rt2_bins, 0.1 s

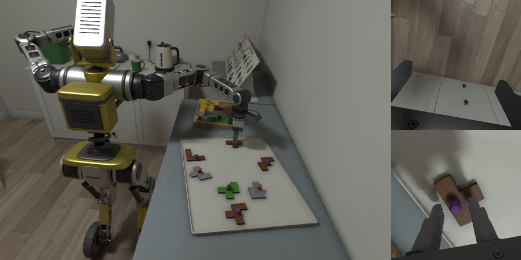R 76 -592 36, 0 0 -100, -100 7 0, 33. L 469 254 195, 0 0 -100, 0 100 0, 110. Base. Camera -833 -462 644, 84 5 -54, 9 -99 4

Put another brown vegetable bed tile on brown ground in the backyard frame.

0 128 128 125 128 128 128 177 128 128 128 128 128 128 0 128 128 128
